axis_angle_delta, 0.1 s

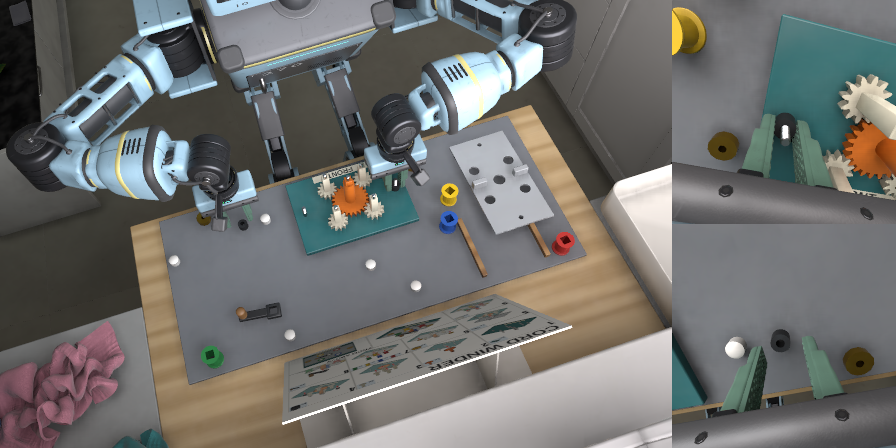R 414 -236 46, 1 1 -100, -1 -100 -1, 36. L 441 93 37, 1 0 -100, -1 -100 0, 19. Base. Camera 1017 -133 1062, -45 7 -89, 30 95 -8

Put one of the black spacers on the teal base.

right position: 0.1 0.1 -0.4
left position: 0.0 0.0 -0.2; rotation: -0.40 0.92 0.02 0.1; gripper: 0.0
